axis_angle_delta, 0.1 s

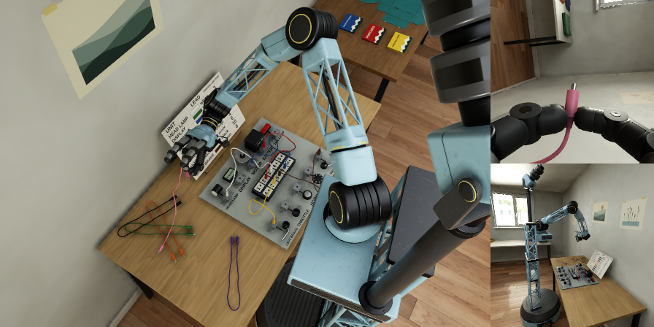R 614 -2 456, 0 98 -19, 17 19 97, 5, tips 0 -16 159, 30 95 176, 0 12 161, -30 95 176. Base. Camera 167 583 1657, 19 -49 -85, -93 -38 0

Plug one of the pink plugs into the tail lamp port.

position: 0.1 0.1 4.7; rotation: 0.05 0.06 1.00 7.0; gripper: 0.0; thumb: 0.0 1.6 -1.1; index: 0.0 0.1 0.0; middle: 0.0 -2.5 -1.8; ring: 0.0 0.0 0.0
base: 0.0 0.0 0.0
